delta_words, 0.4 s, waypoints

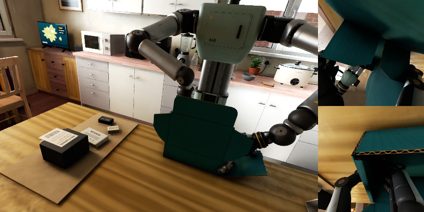R 97 459 610, -18 95 -25, 92 8 -37, 3, tips 0 -12 142, 23 9 143, 0 9 144, -23 9 144. L 281 433 535, -75 60 27, -14 25 -96, 126, tips 0 91 134, 23 -96 133, 0 -89 137, -23 -87 138. Base. Camera 1313, 4 43 90, 100 -9 0

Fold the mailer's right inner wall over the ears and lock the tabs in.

R left 1 down 11 away 1 tipaway 1 close 3t500524487i500489496m500488496r500490496 L right 21 up 8 near 10 tipnear 1t500501500i500500501m500500501r500500500 B500500500
